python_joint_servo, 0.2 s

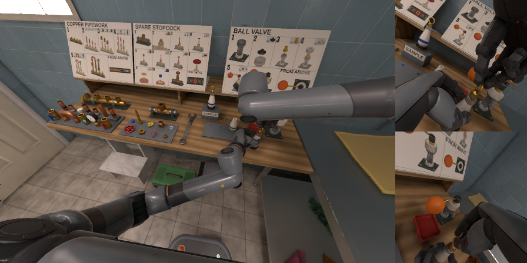R joints 105 63 -102 121 76 -100 142, 552 -199 147, 4 -8 -100, 39 -91 9, 1, tips 16 37 123, 24 55 124, 6 53 124, -14 43 56. L joints 25 8 -59 96 -30 -49 134, 544 -193 71, 36 -85 -38, -92 -39 0, 21, tips 17 -27 123, 25 -63 124, 6 -65 124, -14 -43 57. Torso joints 640. Camera 129 12 515, 68 9 -73, 13 -99 0
right.servo_j([1.830, 1.104, -1.787, 2.106, 1.334, -1.739, 2.474])
right.gripper.move(0.001)
right.move_thumb(0.016, 0.037, 0.123)
right.move_index(0.024, 0.055, 0.124)
right.move_middle(0.006, 0.053, 0.124)
right.move_ring(-0.014, 0.043, 0.056)
left.servo_j([0.432, 0.135, -1.031, 1.684, -0.522, -0.859, 2.339])
left.gripper.move(0.021)
left.move_thumb(0.017, -0.027, 0.123)
left.move_index(0.025, -0.063, 0.124)
left.move_middle(0.006, -0.065, 0.124)
left.move_ring(-0.014, -0.043, 0.057)
torso.move(0.640)

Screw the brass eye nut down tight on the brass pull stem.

right.servo_j([1.815, 1.267, -1.798, 2.258, 1.122, -1.551, 2.161])
right.gripper.move(0.005)
right.move_thumb(0.016, 0.034, 0.123)
right.move_index(0.025, 0.060, 0.124)
right.move_middle(0.006, 0.059, 0.124)
right.move_ring(-0.014, 0.042, 0.057)
left.servo_j([0.432, 0.134, -1.032, 1.675, -0.521, -0.858, 2.341])
left.gripper.move(0.006)
left.move_thumb(0.019, -0.054, 0.113)
left.move_index(0.024, -0.046, 0.118)
left.move_middle(0.006, -0.052, 0.118)
left.move_ring(-0.013, -0.043, 0.057)
